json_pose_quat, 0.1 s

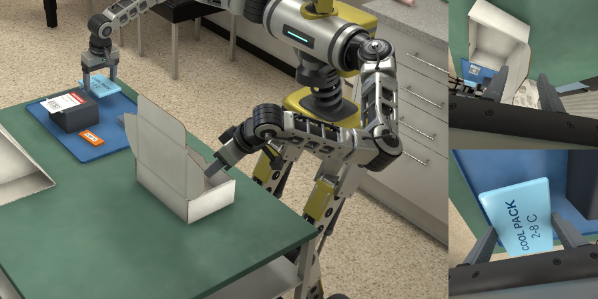R 421 -543 63, -1 -14 -99, 100 3 -1, 84. L 538 190 210, 15 -56 -81, 96 29 -2, 46. Base. Camera 1344 1138 1093, -55 -63 -56, -77 63 4
{"right": {"position": [0.421, -0.543, 0.063], "rotation": [0.048, 0.694, 0.717, -0.053], "gripper": 0.084}, "left": {"position": [0.538, 0.190, 0.210], "rotation": [0.242, 0.565, 0.766, -0.190], "gripper": 0.046}, "base": [0.000, 0.000, 0.000]}

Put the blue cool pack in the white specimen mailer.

{"right": {"position": [0.422, -0.540, 0.070], "rotation": [0.049, 0.691, 0.720, -0.051], "gripper": 0.075}, "left": {"position": [0.539, 0.190, 0.210]}}
